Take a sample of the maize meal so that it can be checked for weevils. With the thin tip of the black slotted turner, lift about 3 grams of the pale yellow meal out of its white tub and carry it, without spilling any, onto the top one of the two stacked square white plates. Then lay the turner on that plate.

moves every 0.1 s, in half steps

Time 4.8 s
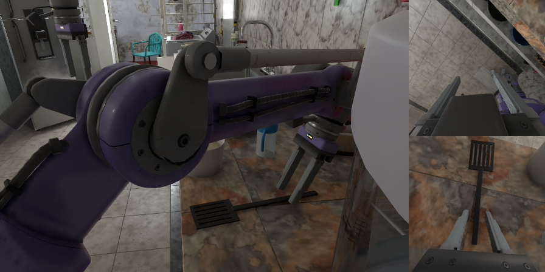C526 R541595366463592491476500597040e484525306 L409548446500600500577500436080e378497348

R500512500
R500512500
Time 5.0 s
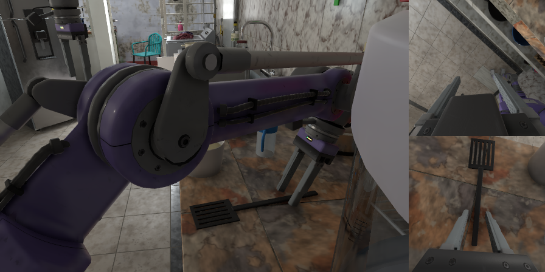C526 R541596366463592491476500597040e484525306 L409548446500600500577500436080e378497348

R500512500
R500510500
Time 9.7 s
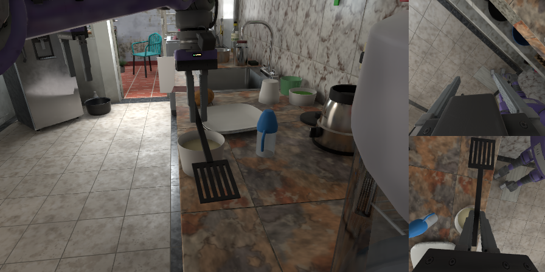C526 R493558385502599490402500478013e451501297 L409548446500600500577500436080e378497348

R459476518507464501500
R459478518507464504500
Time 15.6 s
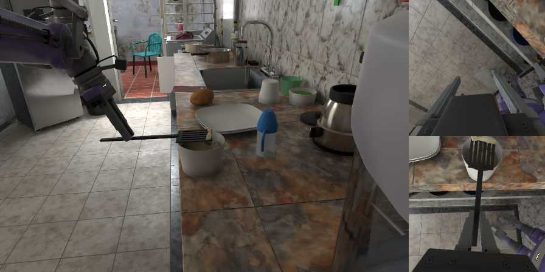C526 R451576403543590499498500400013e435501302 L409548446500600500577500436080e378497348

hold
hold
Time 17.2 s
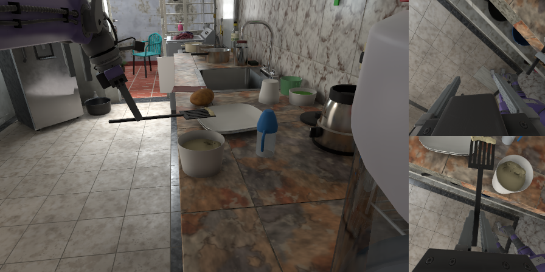C526 R455568417531594512537499407013e438502305 L409548446500600500577500436080e378497348

R522512537501470501500
R527514536500472503500
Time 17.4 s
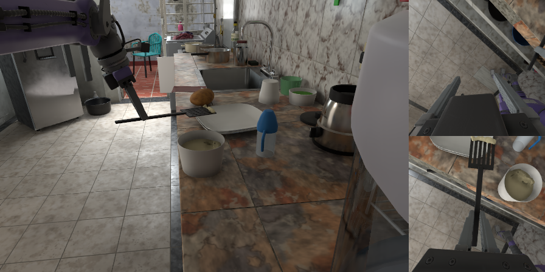C526 R458570421528595515548500412013e439504307 L409548446500600500577500436080e378497348

R528516537499474501500
R529516538497474503500
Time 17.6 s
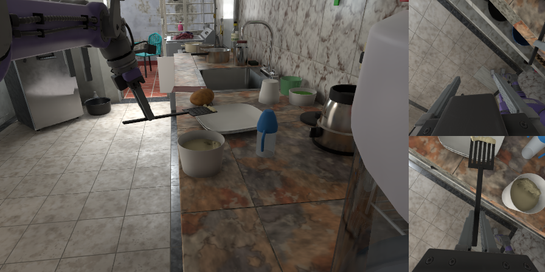C526 R461572425526595517556499417013e440506309 L409548446500600500577500436080e378497348

R531514540496474507500
R532508538496476510500
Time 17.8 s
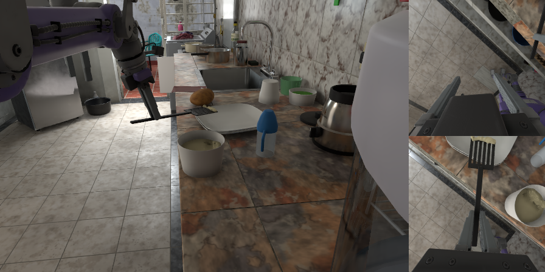C526 R465573429521596517564500423013e441509313 L409548446500600500577500436080e378497348

R529502536497480514500
R527496530498484518500
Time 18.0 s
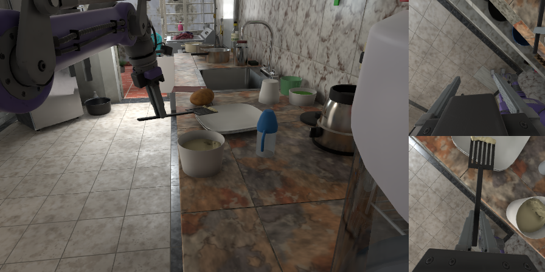C526 R468573433514597517569503428013e444513318 L409548446500600500577500436080e378497348

R525492523501488521500
R523488514504492524500
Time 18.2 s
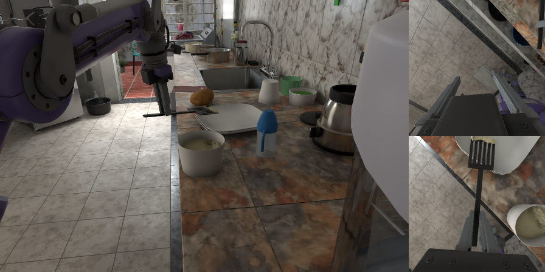C526 R470572435505598518572509431013e447517322 L409548446500600500577500436080e378497348

R520486506507496527500
R518486502510498530500
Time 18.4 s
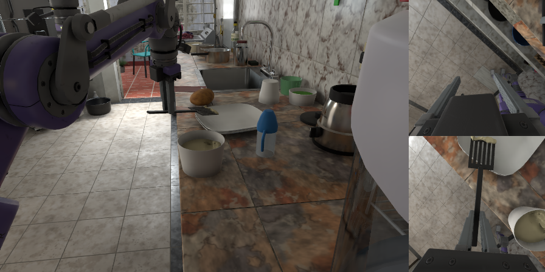C526 R472570435494598521571519432013e450520323 L409548446500600500577500436080e378497348

R518486499511500531500
R520486497511502534500
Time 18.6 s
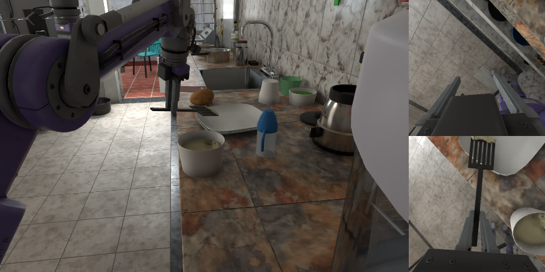C526 R474569435483595525568530433013e453520322 L409548446500600500577500436080e378497348

R520486497511502534500
R520488497511502531500
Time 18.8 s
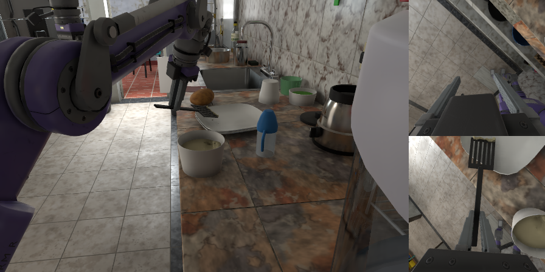C526 R477567435471591529563541434013e457521321 L409548446500600500577500436080e378497348

R518492496508502526500
R516494496507502521500
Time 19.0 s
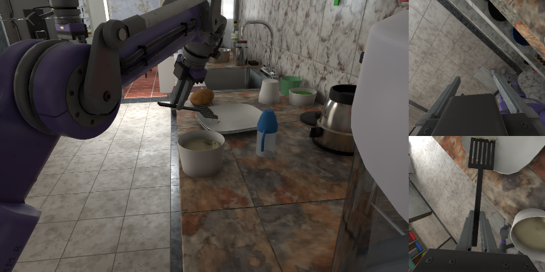C526 R479566434463587532559548435013e459521321 L409548446500600500577500436080e378497348

R513496499506500517500
R510496499504500513500
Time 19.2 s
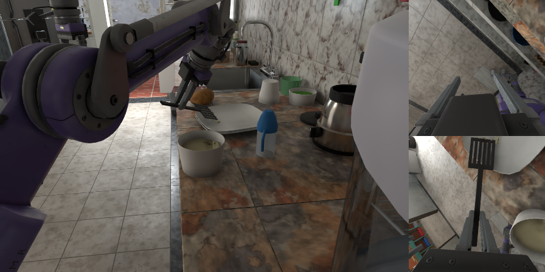C526 R480566434458584533556553436013e462522321 L409548446500600500577500436080e378497348

hold
R500500500501500501500
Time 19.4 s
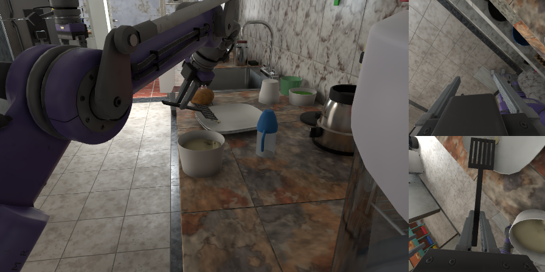C526 R480566434456583534555554436013e462523320 L409548446500600500577500436080e378497348

R500500500501500501500
R500500500
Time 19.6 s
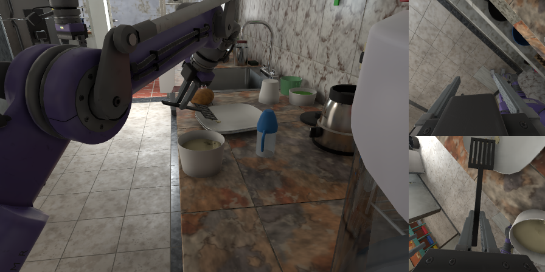C526 R480566434456583534554555437013e462522320 L409548446500600500577500436080e378497348

hold
hold
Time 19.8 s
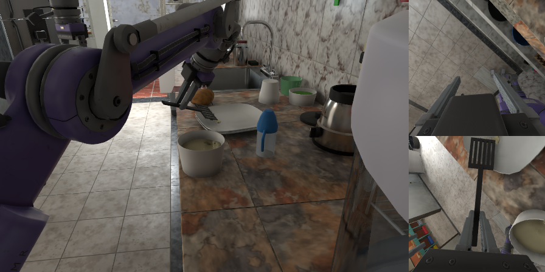C526 R480566434456583534554555437013e462522320 L409548446500600500577500436080e378497348

hold
hold
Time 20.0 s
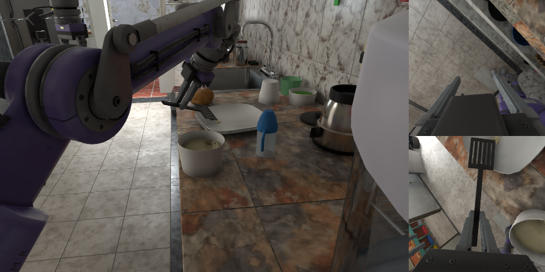C526 R480566434456583534554555437013e462522320 L409548446500600500577500436080e378497348

hold
hold
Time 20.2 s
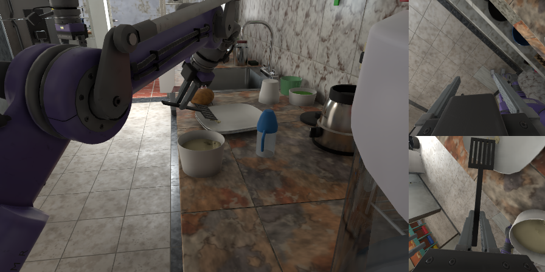C526 R480566434456583534554555437013e462522320 L409548446500600500577500436080e378497348

hold
hold
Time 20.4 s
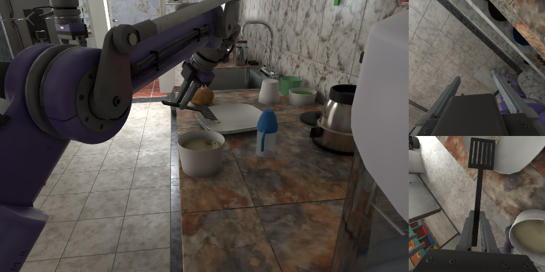C526 R480566434456583534554555437013e462522320 L409548446500600500577500436080e378497348

hold
hold
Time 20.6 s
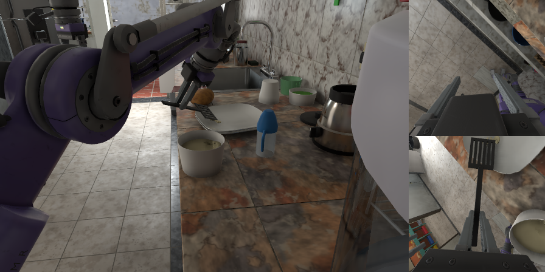C526 R480566434456583534554555437013e462522320 L409548446500600500577500436080e378497348

hold
R503502500499500496500
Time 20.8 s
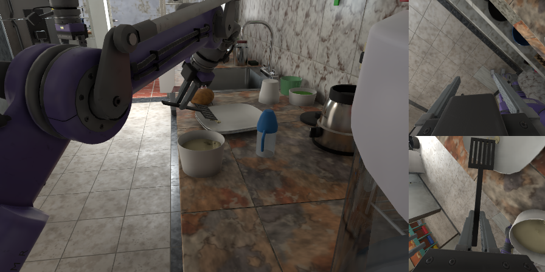C526 R480566434456583534554555436013e462522320 L409548446500600500577500436080e378497348

R506504503499500490500
R510510504497500483500
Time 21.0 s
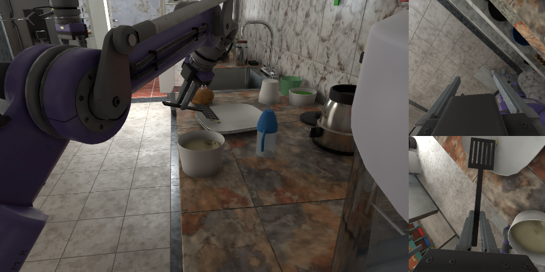C526 R481567435460585534557552436013e462523321 L409548446500600500577500436080e378497348

R514518506494500475500
R520524509493500467500
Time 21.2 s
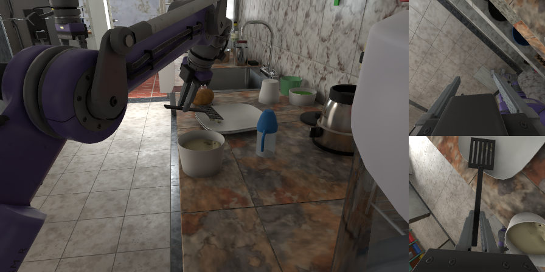C526 R483569435469590531562544435013e461523321 L409548446500600500577500436080e378497348

R524528510493500465500
R525530509492500463500
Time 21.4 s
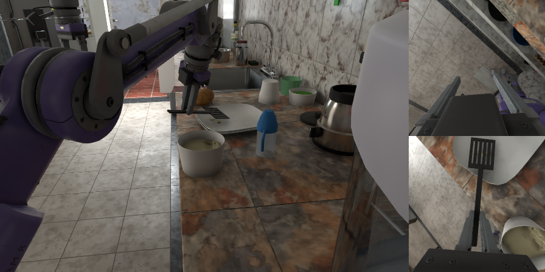C526 R486572436481594529567533434013e459523323 L409548446500600500577500436080e378497348

R528532506492500463500
R530534507492500463500
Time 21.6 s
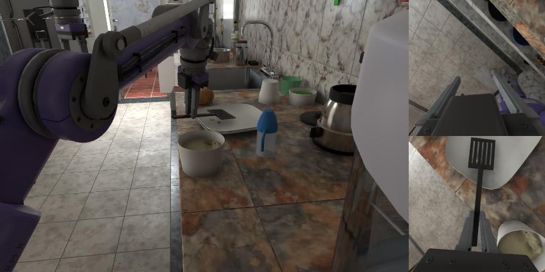C526 R489576437495597526571522433013e457524324 L409548446500600500577500436080e378497348

R531534506493500465500
R528536506495500469500
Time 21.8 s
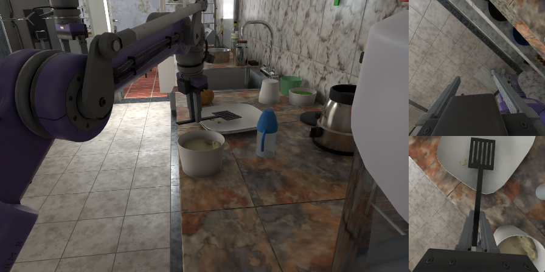C526 R492580438507597523573511432013e456524325 L409548446500600500577500436080e378497348

R524536504494500475500
R517532503496500482500
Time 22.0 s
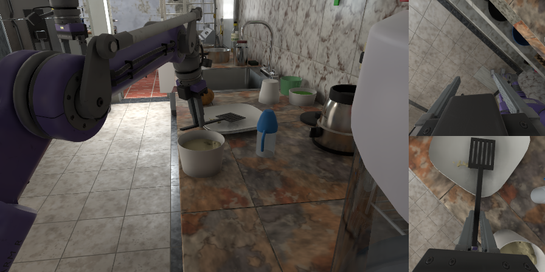C526 R495584438515597521574503432013e455525325 L409548446500600500577500436080e378497348

R511528500497500489500
R506518500
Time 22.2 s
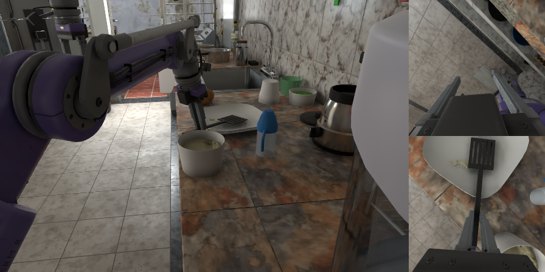C526 R496587438519596520574500432013e454525326 L409548446500600500577500436080e378497348

R500508500
R500502500
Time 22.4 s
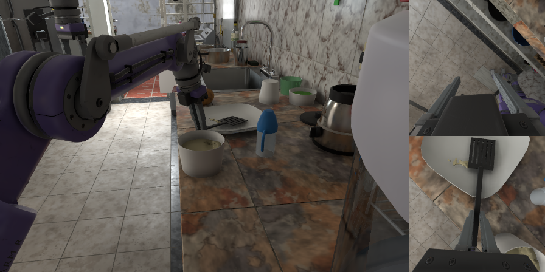C526 R496587438519596520574500432013e454525326 L409548446500600500577500436080e378497348

hold
R500500500
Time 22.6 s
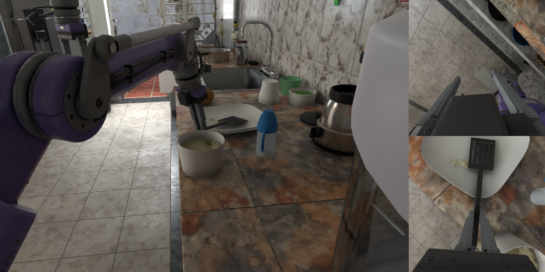C526 R496587438518596520574500432013e454525326 L409548446500600500577500436080e378497348

hold
hold
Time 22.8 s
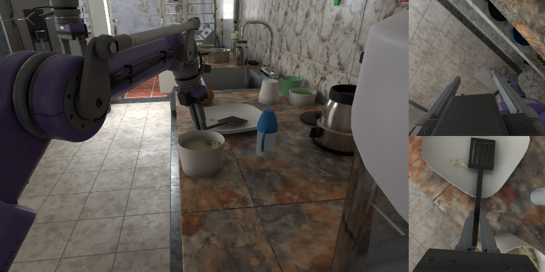C526 R496587438518596520574500432013e454525326 L409548446500600500577500436080e378497348

hold
hold
R500500500500500500523
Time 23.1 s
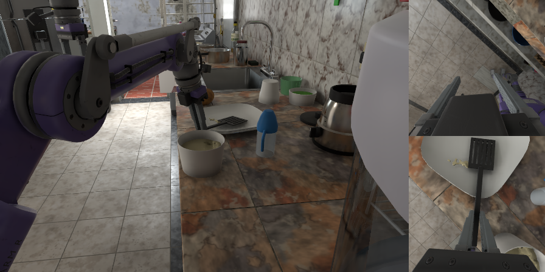C526 R496587438518596520574500432013e454525326 L409548446500600500577500436080e378497348

hold
hold
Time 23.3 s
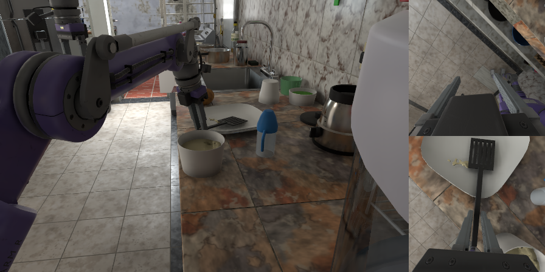C526 R496587438518596520574500432025e454525326 L409548446500600500577500436080e378497348

hold
hold
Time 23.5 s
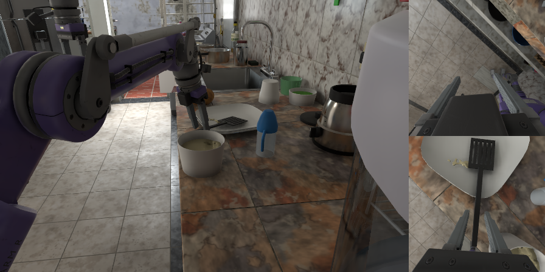C526 R496587438518596520574500432036e454525326 L409548446500600500577500436080e378497348

R499494499
R497484497
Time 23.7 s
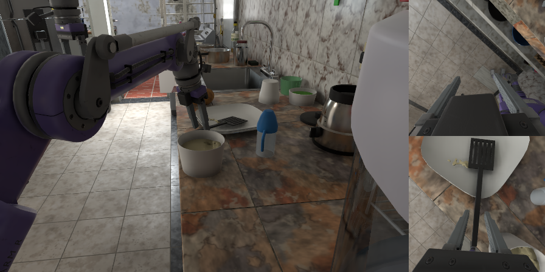C526 R496587438518596520574500432036e454525326 L409548446500600500577500436080e378497348

R493466493
R489448489
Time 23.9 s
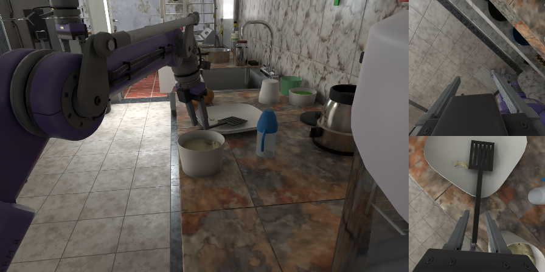C526 R495583437518596520574500432036e454524325 L409548446500600500577500436080e378497348

R482432482
R476424473
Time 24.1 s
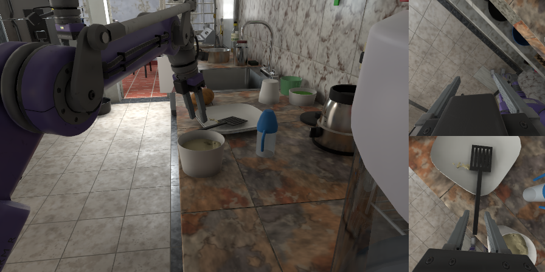C526 R493576436518596520574500432036e453521323 L409548446500600500577500436080e378497348

R473424470
R475430472
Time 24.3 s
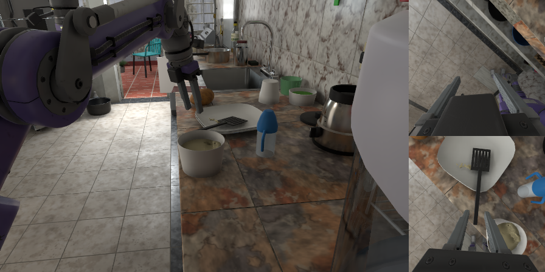C526 R490568432518596520574500432036e451517320 L409548446500600500577500436080e378497348

R482448479
R489468486
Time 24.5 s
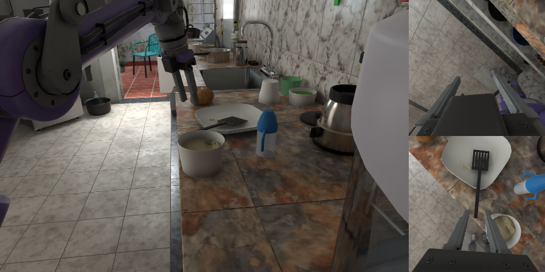C526 R488561430518596520574500432036e450515318 L409548446500600500577500436080e378497348

R494486494
R499496499
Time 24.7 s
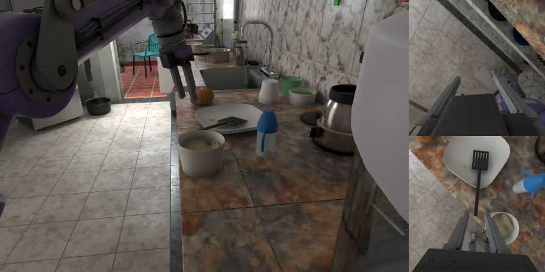C526 R487560429518596520574500432036e450514318 L409548446500600500577500436080e378497348

hold
hold
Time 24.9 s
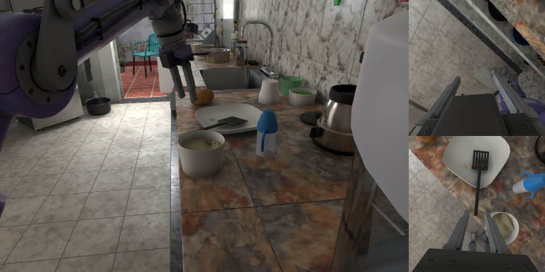C526 R487560429518596520574500432036e450514318 L409548446500600500577500436080e378497348

hold
hold
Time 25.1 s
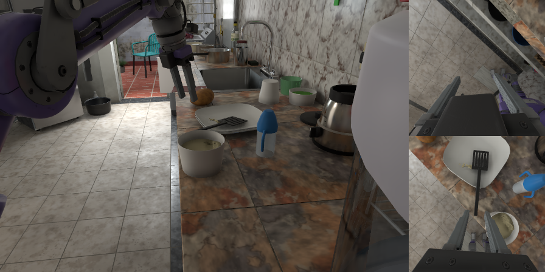C526 R487560429518596520574500432036e450514318 L409548446500600500577500436080e378497348

hold
hold
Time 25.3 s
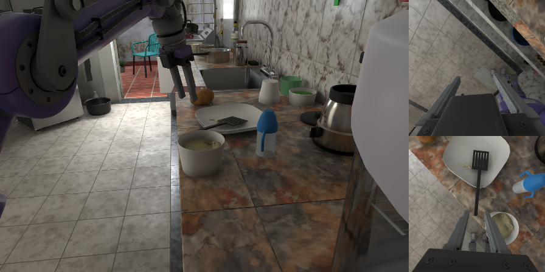C526 R487560429518596520574500432036e450514318 L409548446500600500577500436080e378497348

hold
hold
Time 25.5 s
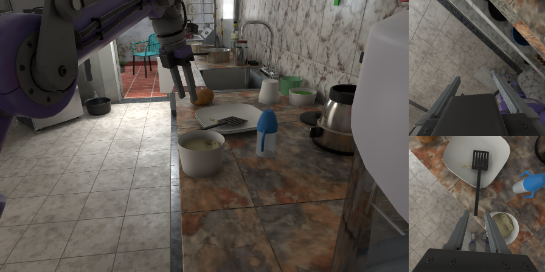C526 R487560429518596520574500432036e450514318 L409548446500600500577500436080e378497348

done
